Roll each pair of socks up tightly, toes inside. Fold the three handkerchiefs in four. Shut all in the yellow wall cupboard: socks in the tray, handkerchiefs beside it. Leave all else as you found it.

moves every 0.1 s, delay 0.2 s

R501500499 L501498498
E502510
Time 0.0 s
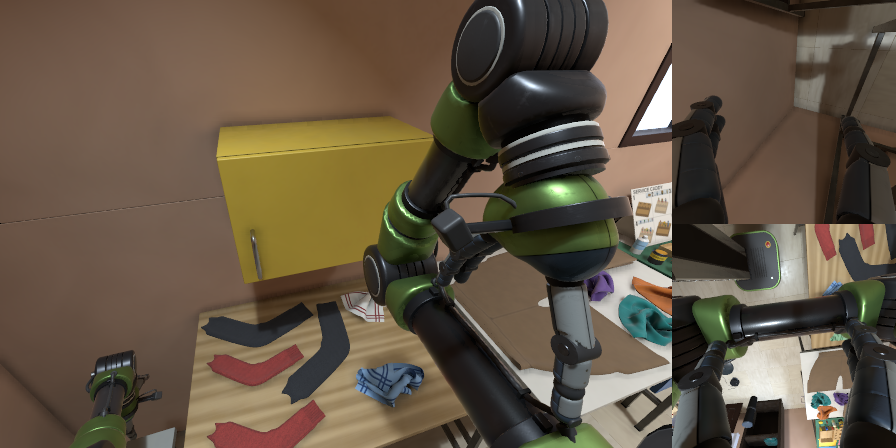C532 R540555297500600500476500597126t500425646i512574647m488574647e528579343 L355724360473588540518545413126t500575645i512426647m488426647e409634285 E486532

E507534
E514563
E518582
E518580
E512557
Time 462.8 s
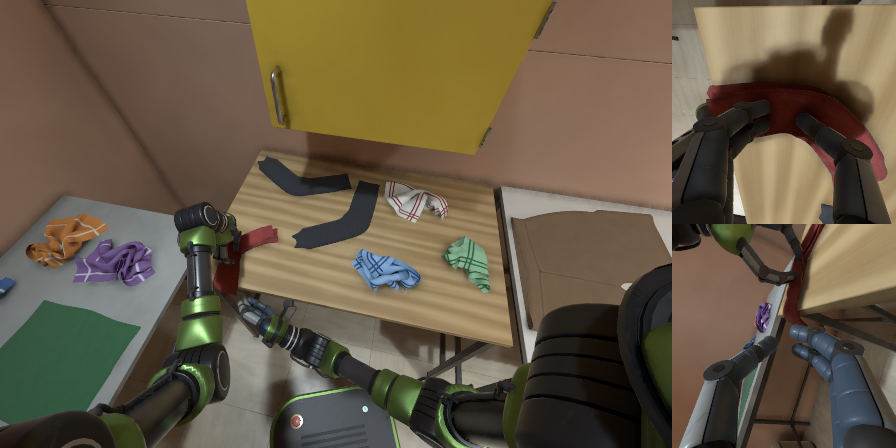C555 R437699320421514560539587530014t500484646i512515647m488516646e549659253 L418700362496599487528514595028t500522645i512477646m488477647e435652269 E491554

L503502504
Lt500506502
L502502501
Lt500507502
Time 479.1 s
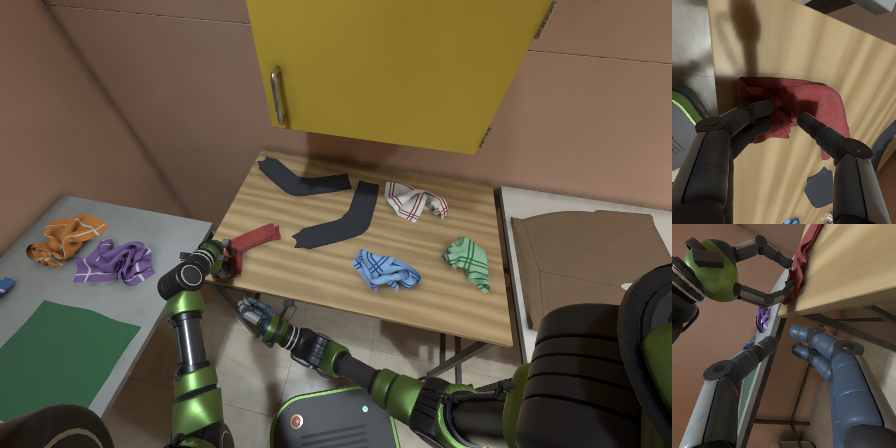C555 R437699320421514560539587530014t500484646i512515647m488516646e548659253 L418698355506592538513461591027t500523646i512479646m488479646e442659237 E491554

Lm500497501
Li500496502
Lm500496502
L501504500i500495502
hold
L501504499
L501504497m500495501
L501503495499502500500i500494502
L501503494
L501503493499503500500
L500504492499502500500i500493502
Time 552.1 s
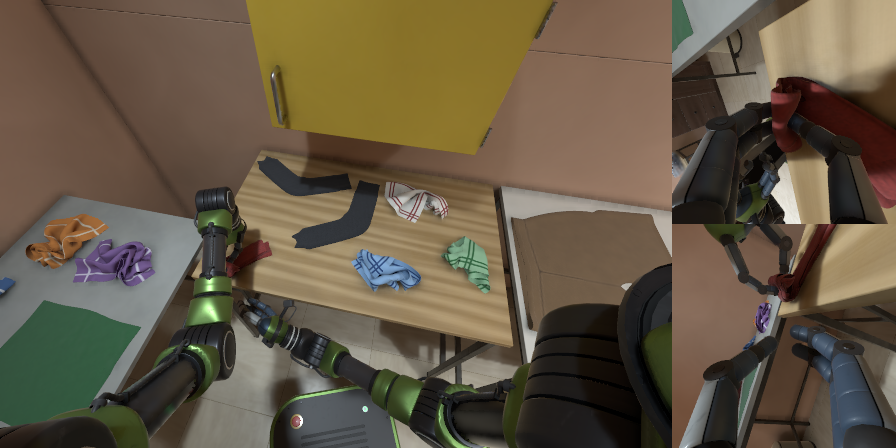C555 R437699320421514560539587530014t500484646i512515647m488516646e549659253 L418695350472585455545553572008t500512644i512487646m488487646e437648278 E491554

L503498503513500492500t500506500i500495500m500495500
L503498504512500493500t500503500
L504498505511500493500t500503500i500497500m500496500
L504498505511500493500t500502500
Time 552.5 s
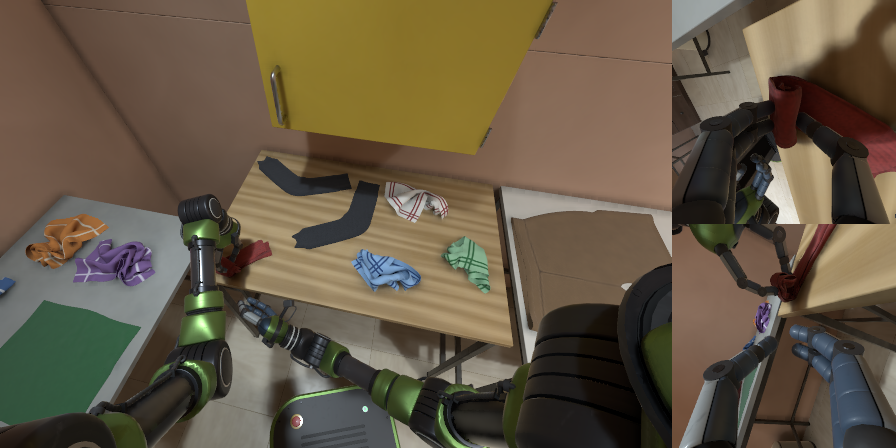C555 R437699320421514560539587530014t500484646i512515647m488516646e549659253 L418695351481594471550535579022t500520646i512481647m488482647e436652271 E491554

L504499504511500493500i500498500
L504499504512500493500
L504499504513500492500t500502500i500497500m500498500
L503499504513500492500m500498500
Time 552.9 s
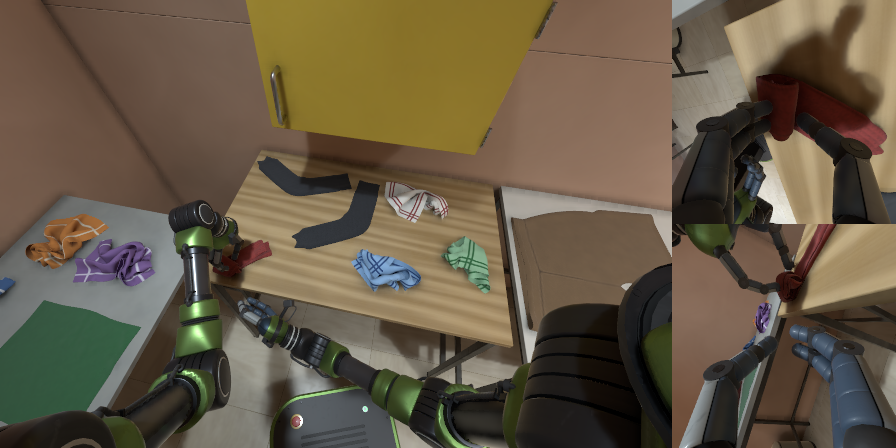C555 R437699320421514560539587530014t500484646i512515647m488516646e549659253 L420694353489598483552520583027t500523646i512479647m488478647e436653266 E491554

L503500503513500492500t500502500
L503500503513500492500
L503500503512500492500
L502500502509500494500
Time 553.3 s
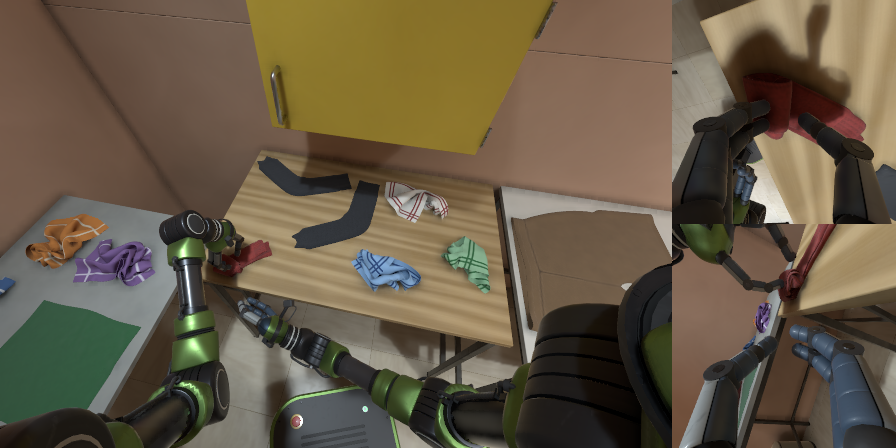C555 R437699320421514560539587530014t500484646i512515647m488516646e549659253 L421695355498600497553503584031t500525646i512476647m488477647e436655261 E491554

L501499501
hold
hold
hold
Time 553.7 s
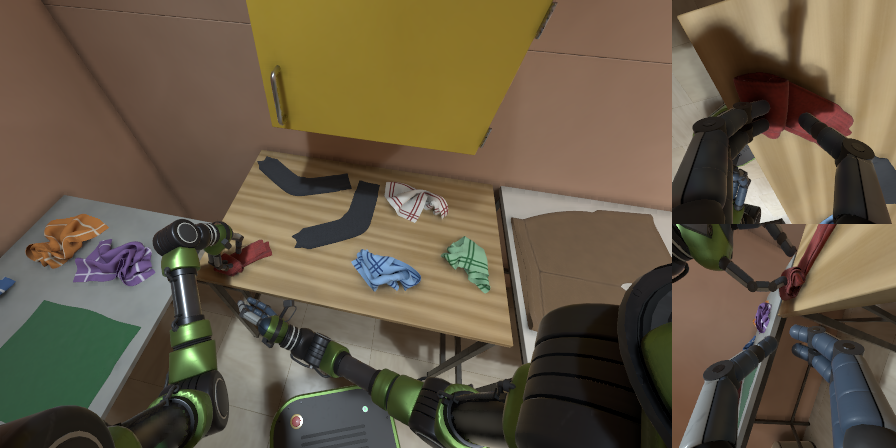C555 R437699320421514560539587530014t500484646i512515647m488516646e549659253 L421695356504600507553492584032t500525646i512476647m488476647e436656257 E491554

L500499498504500498500t500498499i500502499m500502499
L499498496507500496500t500494499i500504499m500505499
L498497494510500494500t500499500i500501500m500501500
L497496494510500495500t500497499i500503499m500503499
L499496496503500499500t500499501i500502501m500501501
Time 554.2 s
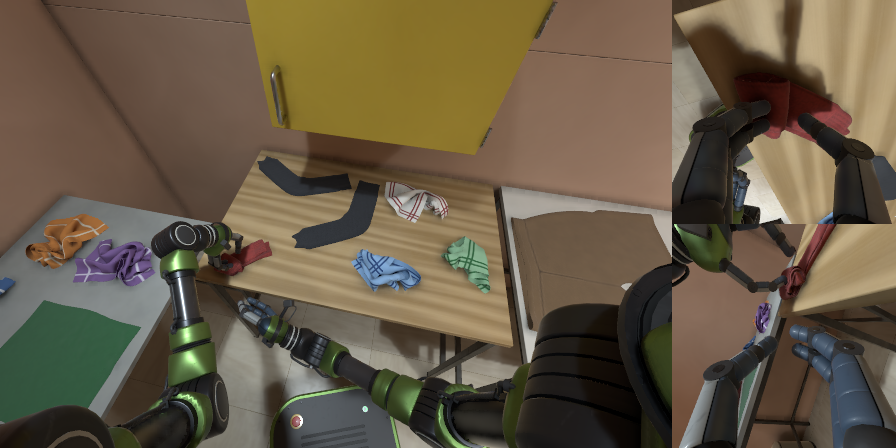C555 R437699320421514560539587530014t500484646i512515647m488516646e549659253 L421695356506599510553488584028t500523645i512478646m488478646e436657255 E491554

L500497498494500504500t500498500i500501500m500501500
L501497500487500508500t500494498i500504499m500504499
L502497501484500510500t500499500i500501500m500501500
L502496501484500510500t500497499i500503499m500503499
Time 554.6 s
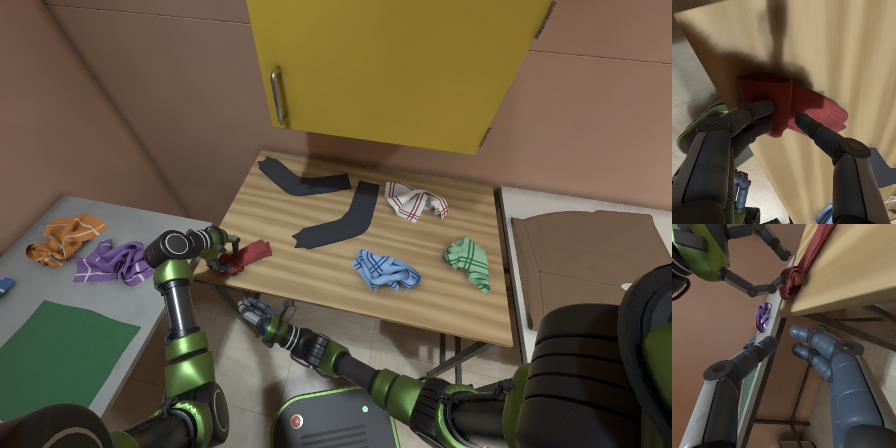C555 R437699320421514560539587530014t500484646i512515647m488516646e549659253 L421694355509598515553483583024t500521645i512480646m488480646e437657253 E491554

L502496501484499510500t500502501i500499501m500499501
L501496500484499510500t500497500i500502500m500502500
L501497500484500511500t500501501i500501501m500501501
L500497499484500510500t500498500i500502500m500502500
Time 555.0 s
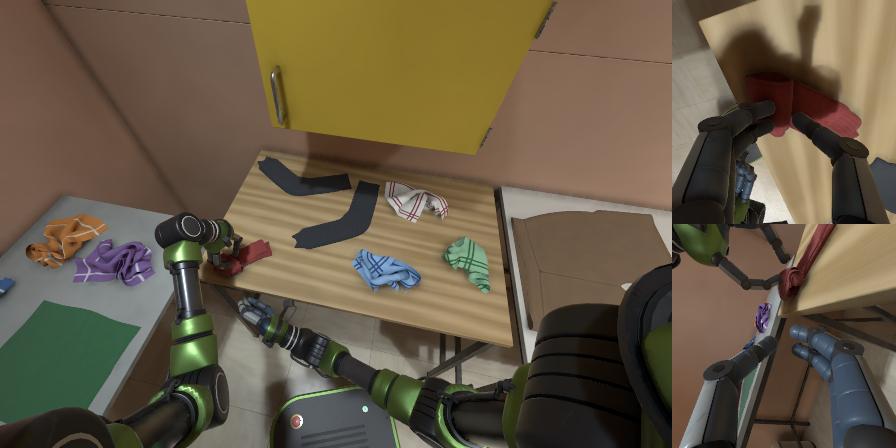C555 R437699320421514560539587530014t500484646i512515647m488516646e549659253 L421693355498600497553504584019t500518644i512482646m488482646e436655260 E491554

L500498498484500510500t500497499i500503499m500503499
L500499498485500509500t500498499i500501499m500501499
L500499497486500509500t500502500i500499500m500498500
L500499498490500506500t500505501i500496501m500496501
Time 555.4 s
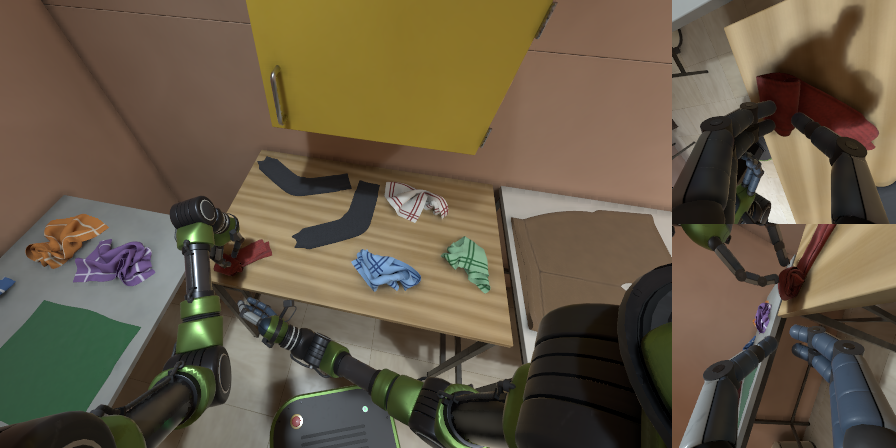C555 R437699320421514560539587530014t500484646i512515647m488516646e549659253 L420692354486597479551525582016t500516645i512483646m488484646e436652269 E491554

Lt500505501m500496501
hold
hold
hold
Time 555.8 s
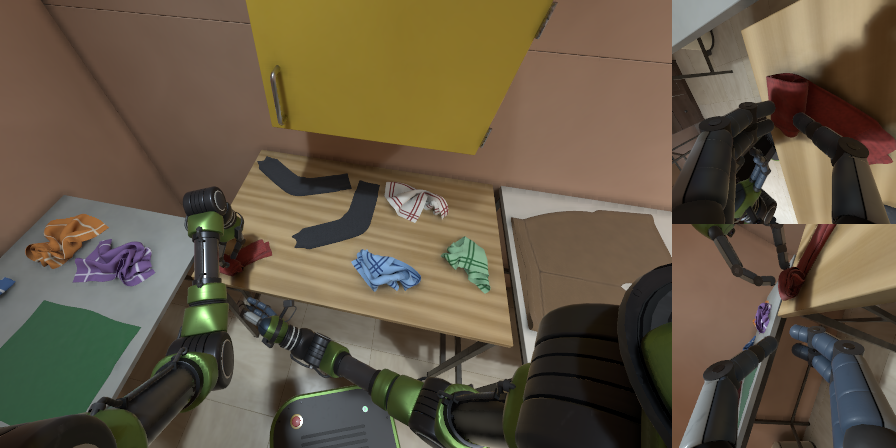C555 R437699320421514560539587530014t500484646i512515647m488516646e549659253 L420692354479592467549539578021t500519645i512481646m488481646e437650274 E491554

L499500497503500499500t500503500i500497500m500497500
L498500496506500497500t500505500i500495500m500495500
L497500494509500495500t500505500i500495500m500495500
L497499494510500494500t500504500i500496500m500496500
L498500494510500494500t500504500i500496500m500496500
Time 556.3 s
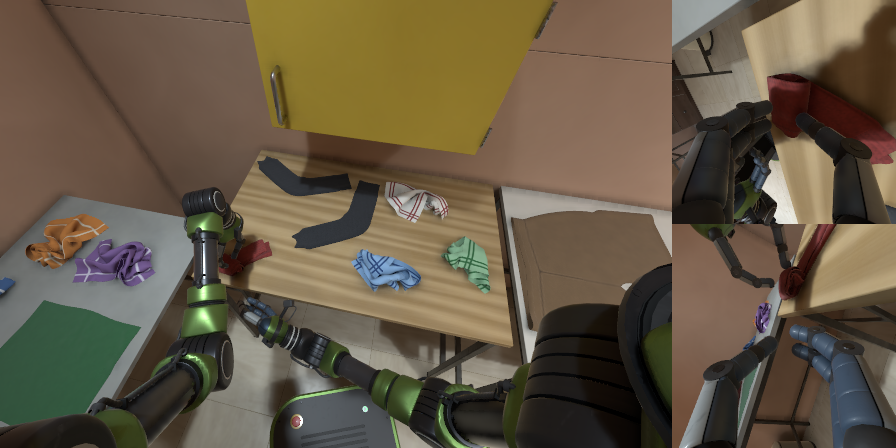C555 R437699320421514560539587530014t500484646i512515647m488516646e549659253 L420693353480593469549537579027t500523645i512478647m488478647e437650273 E491554

L497500495510500494500t500504500i500496500m500496500
L497500494509500494500t500505500i500495500m500495500
L497500494510500494500
L498501494511500493500m500498500
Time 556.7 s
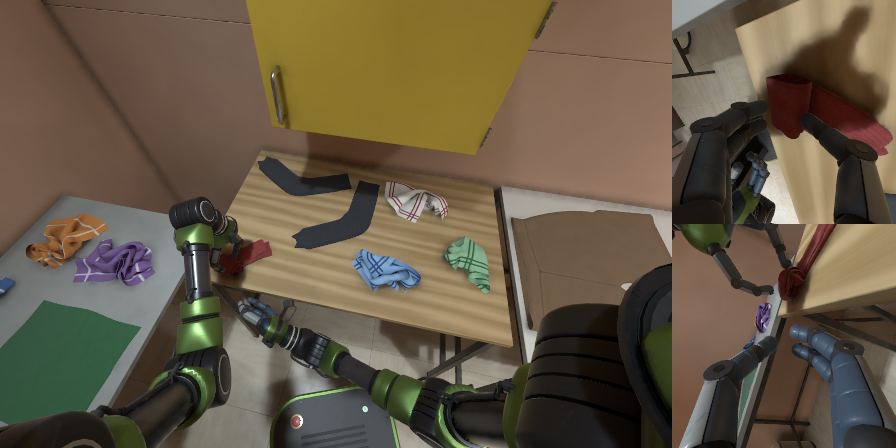C555 R437699320421514560539587530014t500484646i512515647m488516646e549659253 L419693352487597479551525582038t500528645i512473647m488473647e436653267 E491554

L498502495513500492500t500503500i500496500m500497500
L498503495514500491500i500497500m500497500
L498504495515500491500
L498504495516500491500
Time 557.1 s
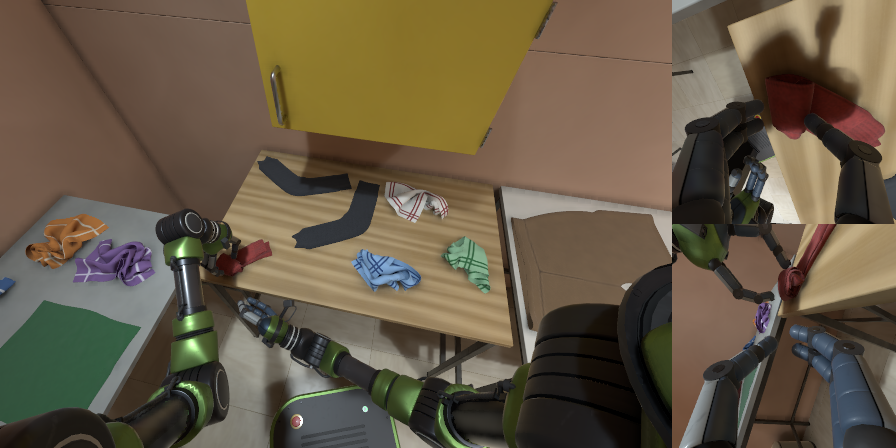C555 R437699320421514560539587530014t500484646i512515647m488516646e549659253 L418693351494599492553510584045t500532645i512469647m488470647e436655260 E491554

L498505495516500491500t500502500i500498500m500498500
L499506496516501490500
L499507497517501489500
L499507498518500489500
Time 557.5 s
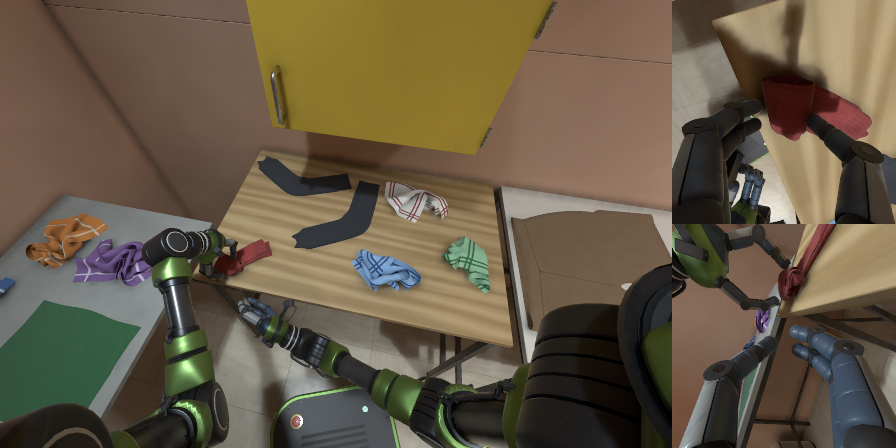C555 R437699320421514560539587530014t500484646i512515647m488516646e549659253 L417695350505599509553490584049t500534645i512467647m488467647e437657251 E491554

L499507498517500489500i500501500m500501500
L500505499514499492500t500496500i500503500m500503500
L501503500509500495500t500497500
L502502500505500497500t500498500i500502500m500502500
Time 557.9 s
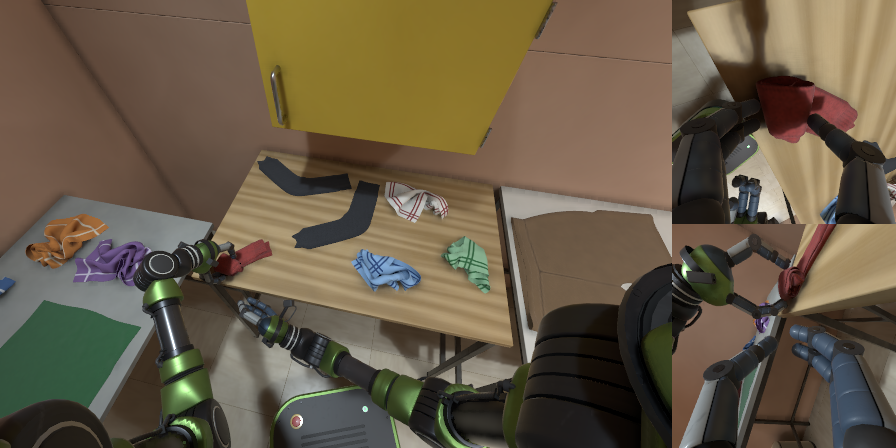C555 R437699320421514560539587530014t500484646i512515647m488516646e549659253 L417697350517595528551467580052t500535645i512466647m488466647e438659244 E491554

L502501501504500498500t500495499i500505499m500505499
L502500501503500498500t500491499i500507499m500507499
L502500501503500498500i500507499m500507499
L501500501503500498500t500493499i500506499m500506499
